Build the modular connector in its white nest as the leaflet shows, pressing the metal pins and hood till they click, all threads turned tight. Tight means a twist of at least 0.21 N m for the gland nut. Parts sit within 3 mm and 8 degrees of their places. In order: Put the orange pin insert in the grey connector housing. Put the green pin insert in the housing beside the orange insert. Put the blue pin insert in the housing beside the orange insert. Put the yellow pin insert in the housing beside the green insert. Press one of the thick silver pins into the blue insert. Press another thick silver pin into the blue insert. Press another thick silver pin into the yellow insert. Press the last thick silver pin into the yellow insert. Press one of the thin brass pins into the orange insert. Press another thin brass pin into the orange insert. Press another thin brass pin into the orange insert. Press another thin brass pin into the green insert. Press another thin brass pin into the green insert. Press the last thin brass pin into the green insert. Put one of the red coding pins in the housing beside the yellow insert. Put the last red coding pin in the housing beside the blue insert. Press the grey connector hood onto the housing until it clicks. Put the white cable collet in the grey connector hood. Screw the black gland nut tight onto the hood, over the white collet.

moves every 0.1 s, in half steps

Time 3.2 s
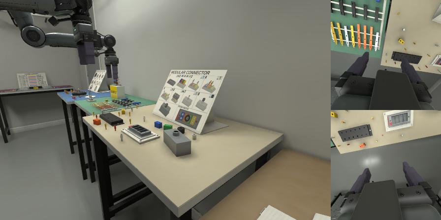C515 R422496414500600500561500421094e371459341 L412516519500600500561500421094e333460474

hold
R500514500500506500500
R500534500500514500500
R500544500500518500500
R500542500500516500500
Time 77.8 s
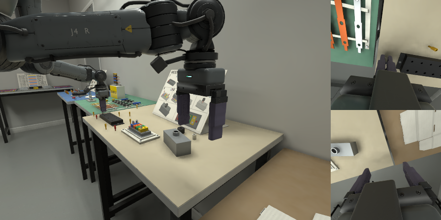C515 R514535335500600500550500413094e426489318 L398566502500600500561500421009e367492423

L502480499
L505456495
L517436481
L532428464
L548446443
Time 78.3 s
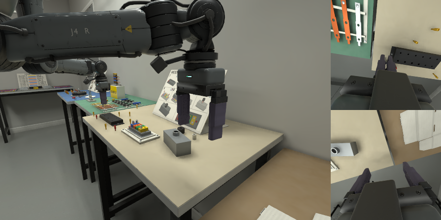C515 R514535335500600500550500413094e426489318 L403551496501600501561500421009e376492415

L562470426
L567488419
L569498420
L571500420
L571500420
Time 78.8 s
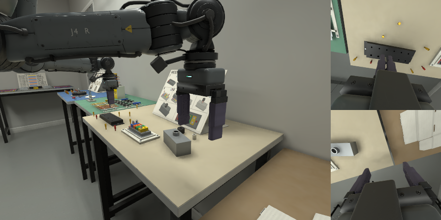C515 R514535335500600500550500413094e426489318 L422549474500600500561501421009e370491405

L571502420
L571502420
L571500420
L571500420
L571500420
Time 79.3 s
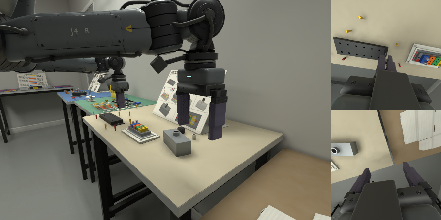C515 R514535335500600500550500413094e426489317 L441549451500600500561500421009e363491410

L570500422
L570500422
L571500420
L571500420
L571500420
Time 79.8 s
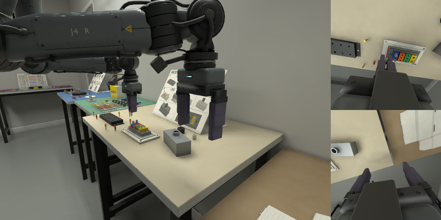C515 R514535335500600500550500413094e426489317 L460549429500600500561500421009e371492418

L569502420
L566504423
L555508437
L544512450
L525518472
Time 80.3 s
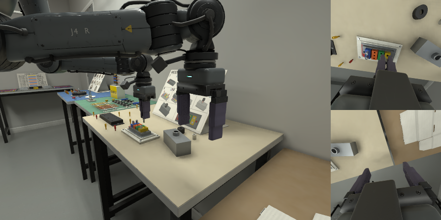C515 R514535335500600500550500413094e426489317 L476551412500600500561500421009e386492421

L507518490
L499512498
hold
hold
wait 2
L500504500
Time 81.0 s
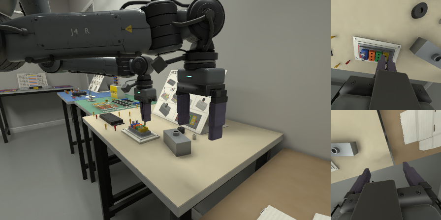C515 R514535335500600500550500413094e426489318 L476553411500600500561500421009e387492421

L500506500
L500508500
L500510500
L500510500
L500508500
